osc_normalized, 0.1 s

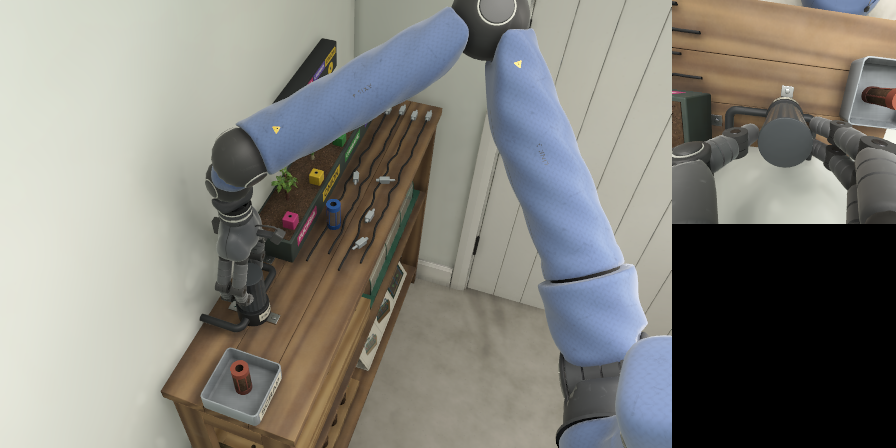R 705 -396 115, -1 0 -100, 8 100 0, 60, tips 0 -42 176, 15 41 178, -15 40 178. Base. Camera 361 301 1081, 16 -66 -73, -97 -23 -1

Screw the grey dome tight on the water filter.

[0.000, 0.008, -0.002, 0.007, 0.003, 0.288, 0.21, 0.000, 0.000, 0.000, 0.000, 0.000, 0.000, 0.000, 0.000, 0.000, 0.000, 0.000, 0.000]
